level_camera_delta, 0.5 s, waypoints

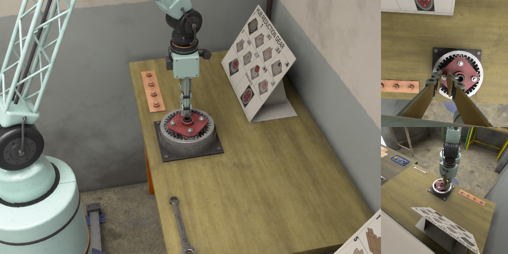R -29 1043 1320, 0 100 -1, 12 0 -99, 16. Camera 1938, -1 65 76, 100 1 0

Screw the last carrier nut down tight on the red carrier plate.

R501500503500465500515
